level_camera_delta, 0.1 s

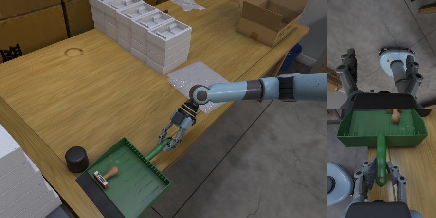R 71 739 539, -50 70 -51, -72 0 70, 22. L 76 727 -110, 0 100 0, -7 0 100, 104. Camera 1545, 7 71 70, 100 -10 0

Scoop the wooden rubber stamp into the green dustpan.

R501499499500500500478 L500500500
